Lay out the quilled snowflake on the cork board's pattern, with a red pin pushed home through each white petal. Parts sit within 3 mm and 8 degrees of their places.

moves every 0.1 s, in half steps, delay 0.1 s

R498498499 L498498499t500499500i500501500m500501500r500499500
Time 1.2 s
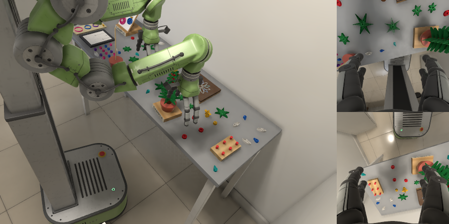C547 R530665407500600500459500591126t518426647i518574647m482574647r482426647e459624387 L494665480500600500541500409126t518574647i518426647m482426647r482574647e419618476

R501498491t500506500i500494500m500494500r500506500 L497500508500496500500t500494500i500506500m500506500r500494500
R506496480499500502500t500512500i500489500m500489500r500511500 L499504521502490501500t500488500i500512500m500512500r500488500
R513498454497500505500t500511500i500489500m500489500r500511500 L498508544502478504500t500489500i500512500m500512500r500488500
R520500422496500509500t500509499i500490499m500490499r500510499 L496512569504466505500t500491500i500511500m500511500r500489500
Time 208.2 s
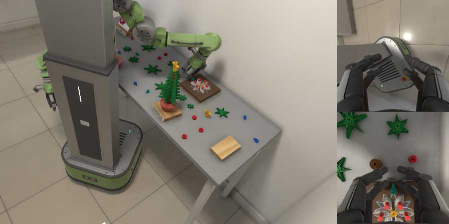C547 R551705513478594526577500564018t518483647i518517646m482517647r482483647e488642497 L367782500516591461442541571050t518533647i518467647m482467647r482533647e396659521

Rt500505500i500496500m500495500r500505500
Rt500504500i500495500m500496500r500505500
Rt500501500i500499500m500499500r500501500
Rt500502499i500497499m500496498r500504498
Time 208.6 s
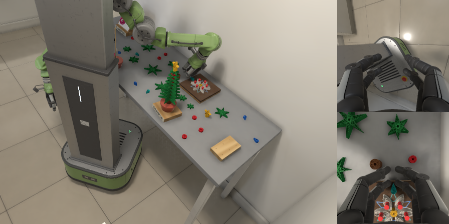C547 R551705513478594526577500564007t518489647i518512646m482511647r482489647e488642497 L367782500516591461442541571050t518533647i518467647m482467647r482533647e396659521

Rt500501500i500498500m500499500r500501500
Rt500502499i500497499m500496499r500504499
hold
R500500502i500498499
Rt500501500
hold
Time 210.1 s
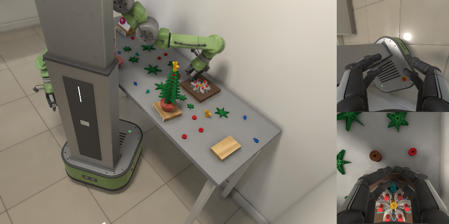C547 R555705508478594526577500564003t518491646i518509646m482509647r482491647e492642496 L367782500516591461442541571050t518533647i518467647m482467647r482533647e396659521

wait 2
R500498500
hold
R502498498
R504500496
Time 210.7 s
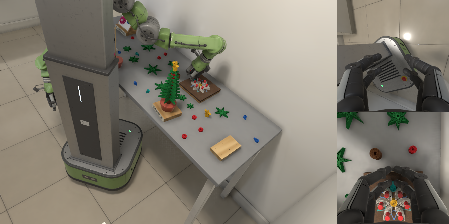C547 R555705508478594526577500564003t518491646i518509646m482509647r482491647e493642496 L367782500516591461442541571050t518533647i518467647m482467647r482533647e396659521

R504500496
hold
hold
hold
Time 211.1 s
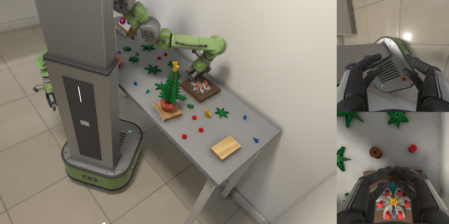C547 R556705507478594526577500564003t518491646i518509646m482509647r482491647e493642496 L367782500516591461442541571050t518533647i518467647m482467647r482533647e396659521

hold
R498486500t500494500i500506500m500506500r500494500
R500472500t500491500i500509500m500509500r500491500
R509464493498502498500t500492500
R522466484496504496500m500505500r500495500
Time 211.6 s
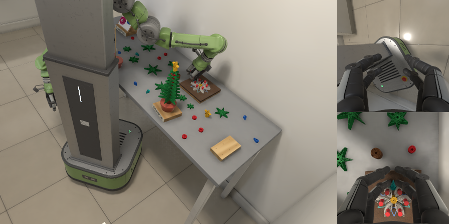C547 R556702507478594526577500564015t518484647i518515646m482515647r482485647e493640496 L367782500516591461442541571050t518533647i518467647m482467647r482533647e396659521

R545476463491506493500
R569486445485508489500
R584494433480508486500
R591498427480508484500
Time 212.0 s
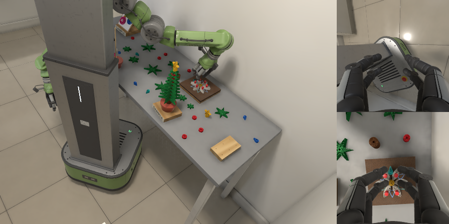C547 R565697500484597521579500561021t518482647i518518646m482518647r482482647e499639495 L367782500517591461442541571050t518533647i518467647m482467647r482533647e396659522

R591500425478508484500
R591500423478510484500e561492486
R589498423476508484500
R589498423476508484500
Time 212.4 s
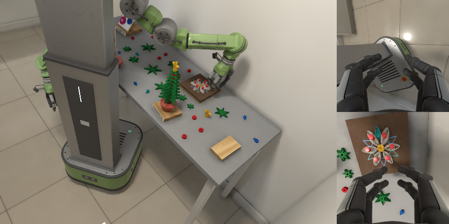C547 R588697481496600505583500555021t518482647i518518646m482518647r482482647e516638491 L367782500516591461442541571050t518533647i518467647m482467647r482533647e396659521

R589500421476506484500
R586500419476506482500
R584500417476506482500
R580504418474506484500
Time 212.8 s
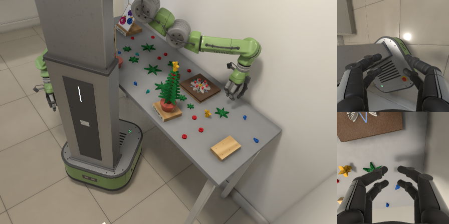C547 R605698466505599490586501552021t518482647i518518646m482518647r482482647e526637488 L367782500516591461442541571050t518533647i518467647m482467647r482533647e396659521

R569510425476506484500
R554518434479506486500
R532524457485504489500
R514522480
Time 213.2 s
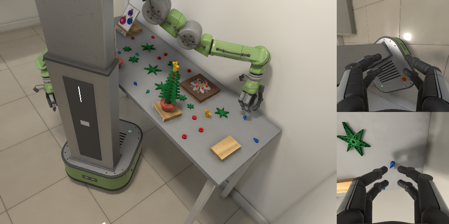C547 R621700447514595472588501547021t518482647i518518646m482518647r482482647e538634484 L367782500516591461442541571050t518533647i518467647m482467647r482533647e396659522

R502514496
R498504500498500498500
hold
hold
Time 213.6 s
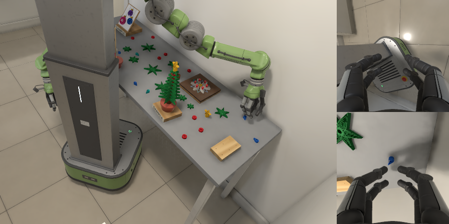C547 R622703446516594470588500547021t518482647i518518646m482518647r482482647e538634484 L367782500516591461442541571050t518533647i518467647m482467647r482533647e396659522

R498502500502508502500
R496506498506518503500
R496508496515532505500
R491512495521546506500
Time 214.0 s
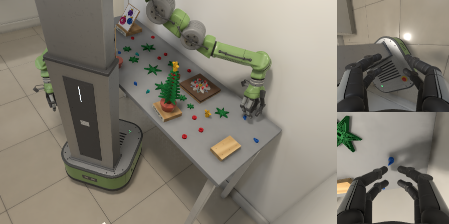C547 R622704446511595472592500538021t518482647i518518646m482518647r482482647e542632482 L367782500516591461442541571050t518533647i518467647m482467647r482533647e396659521

R489514495522554504500
R487516495522554504500
R490516497518542502500
R494516499512528501500
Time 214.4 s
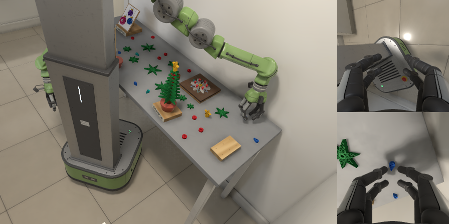C547 R620708445501599484600500505021t518482647i518518646m482518647r482482647e548627478 L367782500516591461442541571050t518533647i518467647m482467647r482533647e396659522

R494520501506514499500
R498520500
R498514500
hold
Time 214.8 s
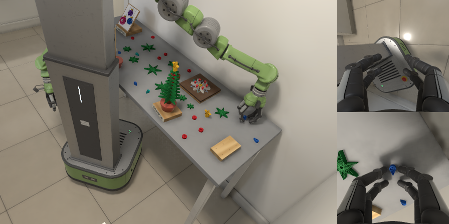C547 R619712445499599490600501492021t518482647i518518646m482518647r482482647e551624475 L367782500516591461442541571050t518533647i518467647m482467647r482533647e396659522

hold
Rt500502500i500499501m500497500r500503500
Rt500505500i500496501m500495500r500505500
hold
Rt500502499i500496499m500496499r500504499
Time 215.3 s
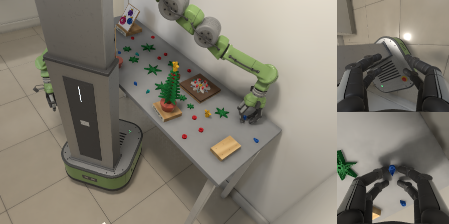C547 R620712445499599490600500492018t518483646i518517646m482516647r482484647e551623475 L367782500516591461442541571050t518533647i518467647m482467647r482533647e396659522

Rt500502500i500496499m500496499r500504499
Ri500496499
hold
Rt500502499
